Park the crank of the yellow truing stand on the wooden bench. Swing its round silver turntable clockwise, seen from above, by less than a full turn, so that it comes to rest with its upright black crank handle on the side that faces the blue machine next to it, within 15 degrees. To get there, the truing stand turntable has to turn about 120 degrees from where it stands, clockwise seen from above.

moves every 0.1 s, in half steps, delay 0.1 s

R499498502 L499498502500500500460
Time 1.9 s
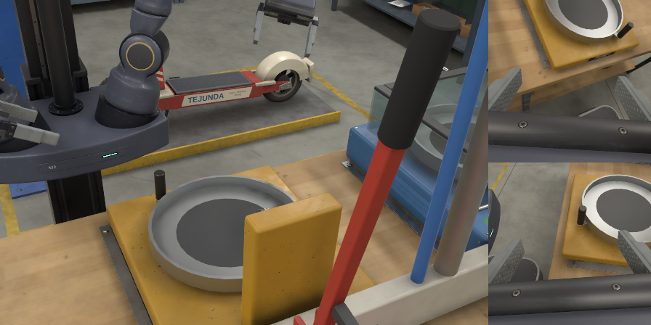C534 R421628455573552543557488418110e340570493 L528625541483563425403477503110e464562590

L491500495501500498460
L480504483503502497460
L461506465504506495500
L444512448505508494500
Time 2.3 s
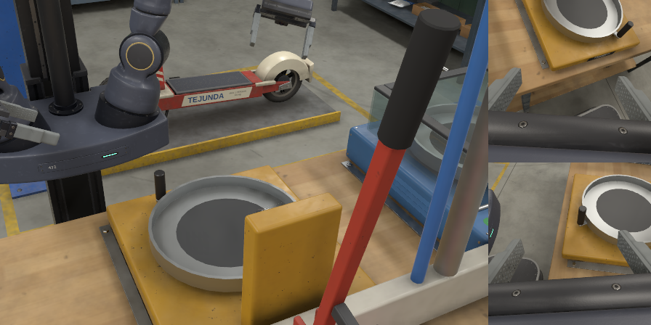C534 R421628455573552544557489418110e340570493 L526626539483565426402479504104e463561590

L433516436509510492463
L429516433509510492500
L427518428509510489500
L428520430508510491500
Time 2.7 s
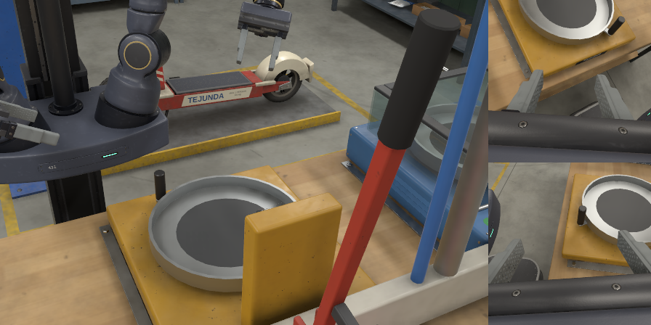C534 R421628455573552544557489418110e340570492 L511629524482570431402484510060e455560592

L430520431509510492500
L428522427509510492500
L430522428508510491500
L430524431508512491500
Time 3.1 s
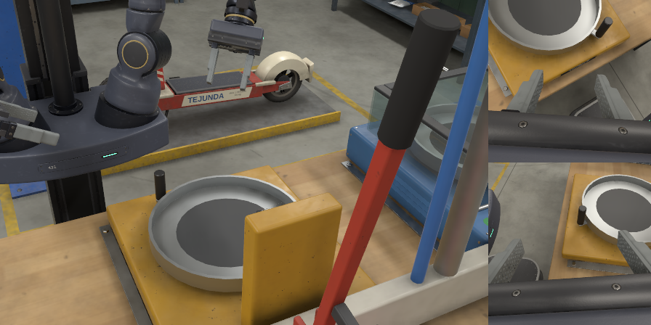C534 R421628455573552544557489418110e340570492 L496634509482576437402490516060e453561595

L431528430509512492500
L432532428509510492500
L434536429511510491500
L437538432508510491500
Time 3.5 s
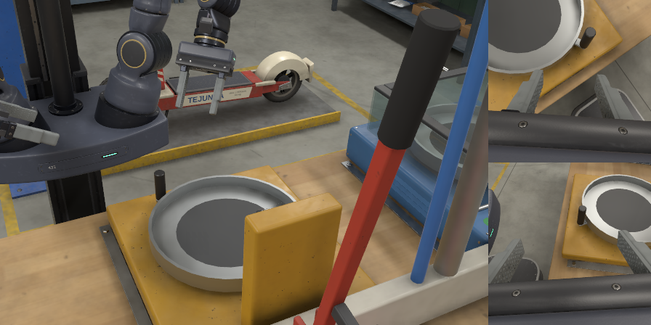C534 R421628455573552543557489418110e340570493 L481641493482581445403495524060e462562593

L446538437506510492500
L453542440506508492500
L466540453505506494500
L482532472504504495500
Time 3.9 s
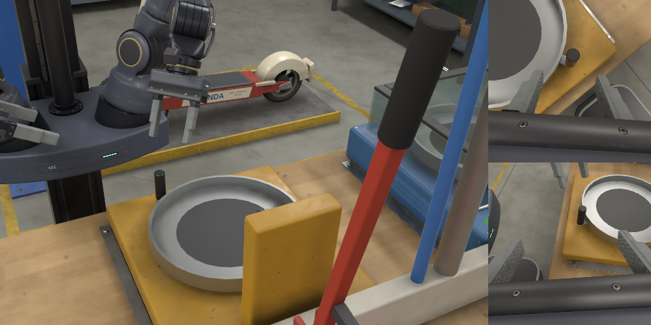C534 R421628455573552543557489418110e339570493 L469650480483585451405499531060e482567582

L492518488
L497506497
L500500503
hold
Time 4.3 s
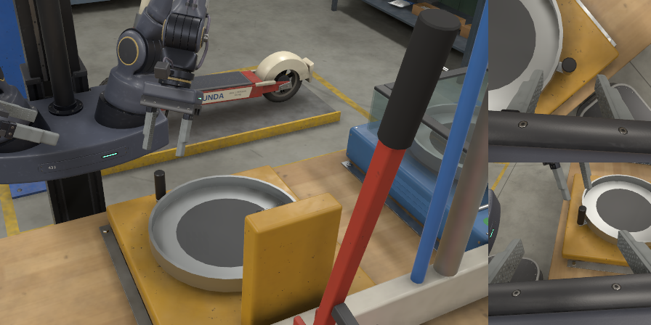C534 R421628455573552543557489418110e339570493 L468654477484586452405500532060e487569575

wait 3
L500498503
hold
L499498504
hold
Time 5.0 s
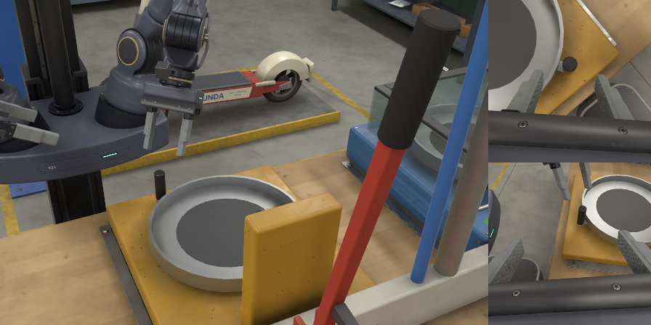C534 R421628455573552544557489418110e339570493 L468654477484586452405500532060e487569575

hold
L497514495
L493528486
R499500502 L493540481e512510458
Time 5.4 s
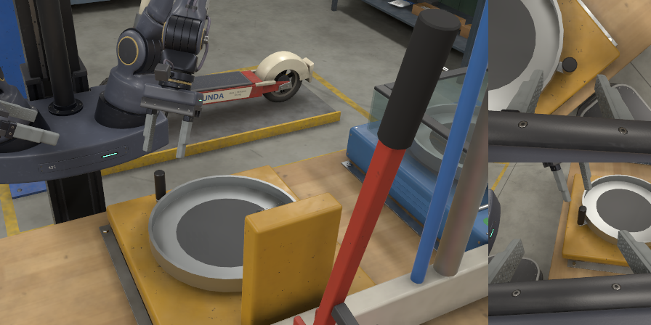C534 R421628455573552543557489418110e339570493 L468656476484586452405500532060e487569575

L491544477e507508451
L490542478e503508450
L493538481e499506455
L496528486e497504466
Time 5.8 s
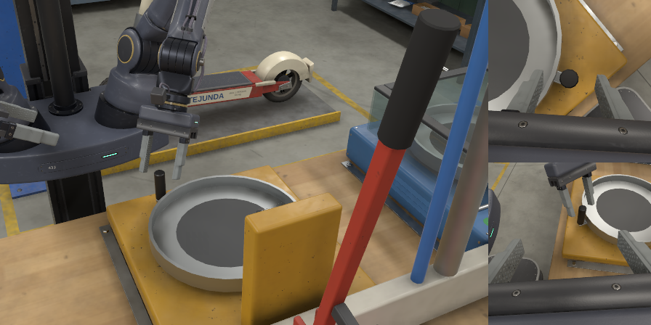C534 R421628455573552543557489418110e339570493 L466665471484586452405500532060e489571565

L496518492e496504476
L497508497e497502487
hold
hold
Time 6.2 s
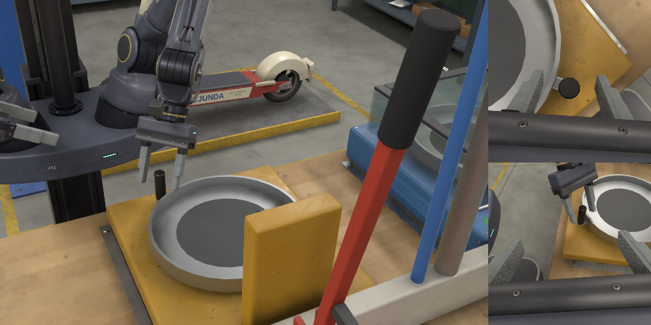C534 R421628455573552544557489418110e339570493 L465669469484586452405500532060e488572560

hold
L500498500500500500460
L499498502500500500460
L499498502500502500460
hold
L500498503500500500460
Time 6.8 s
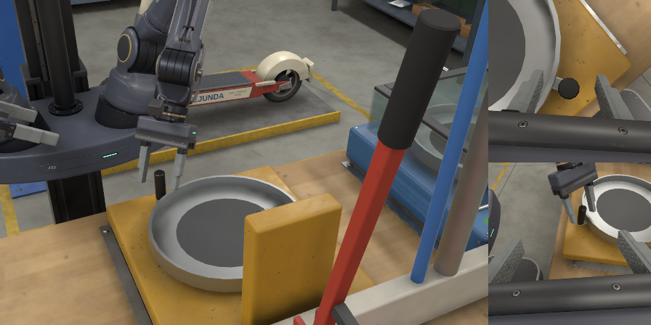C534 R421628455573552544557489418110e339570493 L465669469484586452405500532059e488572560

L499498502500500500471
hold
L499500502
hold
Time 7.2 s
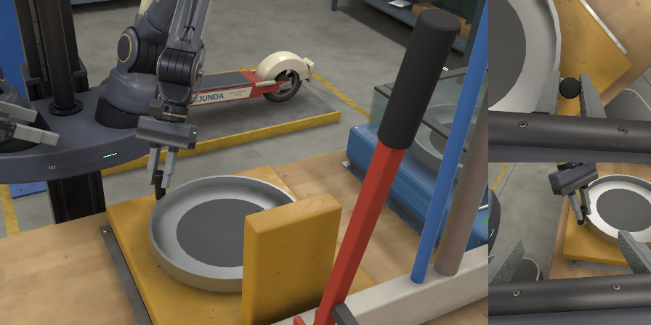C534 R421628455573552544557489418110e339570493 L465669469484586453405500532021e488572560

L499500502500500500492
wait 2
L505500512
L515500523500498500500
L530500538501496498500e488486529
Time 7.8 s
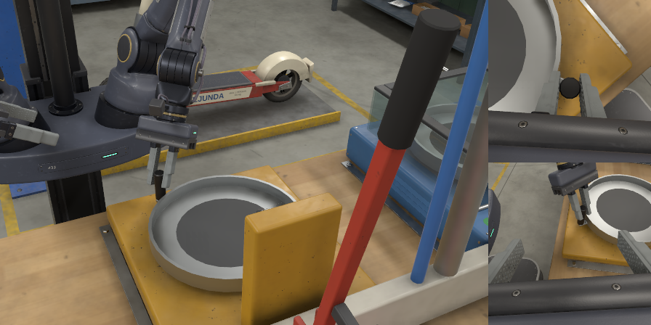C534 R421628455573552544557489418110e339570493 L466669470483586453406500533021e489572560

L546500551501494498500e484484538
L566500558503492500500e490488549
L581500559501490498500e497494550
L591500547501490498500e504500542
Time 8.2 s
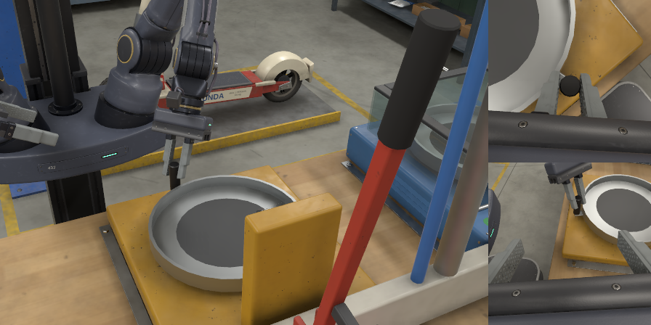C534 R421628455573552544557489418110e339570493 L474669479484587453405500532022e487570569

L597500537501490498500
L603500521500492500500
L604500509497492500500
L608500496497488500500
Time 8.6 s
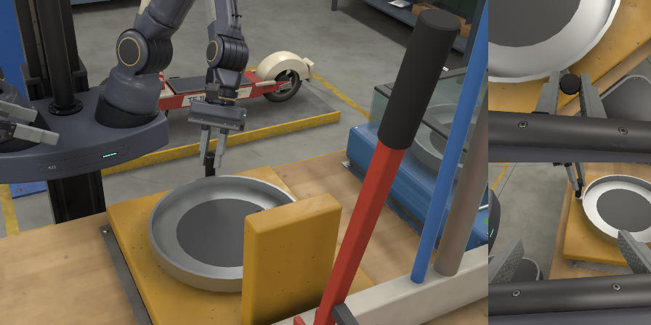C534 R421628455573552544557489418110e340570492 L492669488485587453404500529022e489570576

L602500484497490500500
L598500473494490501500
L592498462494492501500
L584498453494492501500e547540472
